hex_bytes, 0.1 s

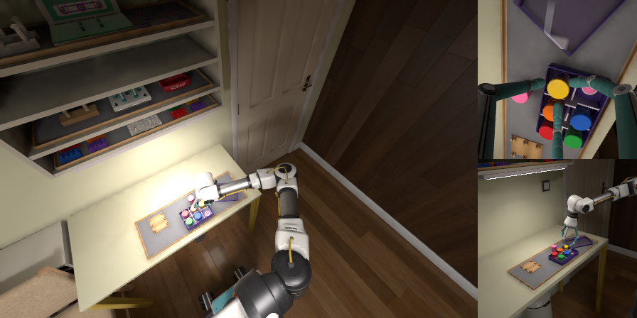R -222 1052 473, -22 97 7, 28 13 -95, 43, tips 0 -28 200, 24 14 199, -23 14 199. Camera 1113, 0 80 60, 100 0 0

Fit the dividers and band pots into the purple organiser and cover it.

7787827AB82882F86DC12800800800800800800800800800
